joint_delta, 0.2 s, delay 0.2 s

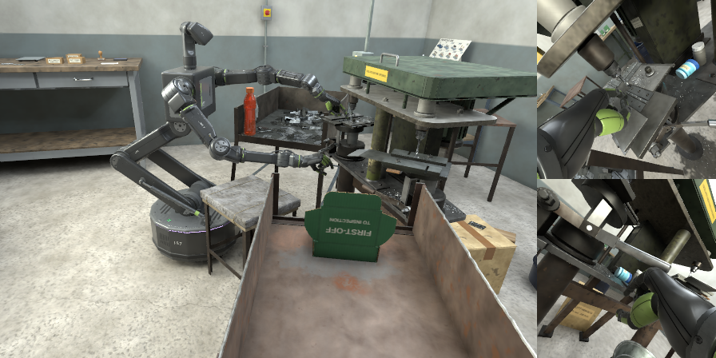R joints 42 14 -41 52 -73 -11 110, 746 -138 613, 73 14 -67, 66 11 74, 16, tips 15 25 124, 15 69 125, 6 44 75, -10 40 66, -21 39 60. L joints 97 3 -100 40 64 -59 58, 748 73 805, 17 3 -99, -97 -19 -17, 0, tips 33 -78 94, 29 -110 121, 5 -40 64, -10 -38 59, -22 -38 54. Torso joints 189. Base. Camera 763 -1695 1253, -17 89 -41, 98 20 2

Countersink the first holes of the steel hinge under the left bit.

R531529430530679464379501t500500500i501500500m500500500r500500500l500500500 L502499504498508492489500t500500500i500506502m500500500r500500500l500501501 B500500500
